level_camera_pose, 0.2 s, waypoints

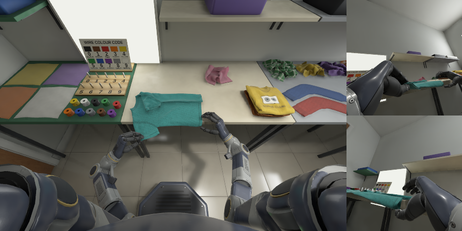R 166 592 369, -82 27 51, 0 -88 47, 60, tips 15 9 125, 21 84 126, 4 84 125, -13 85 122, -28 88 109. L -159 573 266, 82 27 51, 0 88 -47, 0, tips 14 -36 125, 18 -51 125, 4 -49 126, -12 -47 122, -27 -49 109. Base. Head 0 55. Camera 1356, 0 82 57, 100 0 0
R541648342418527551500412547060t500500500i500500500m500500500r500500500l500500500 L460643316582527551500588453000t500500500i500500500m500500500r500500500l500500500 B500500500 E500500

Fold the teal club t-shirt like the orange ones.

R536648343418527551500412547060m500499500r500499500l500499500 Lt503473489i501515494m501508495r500499500l500499500
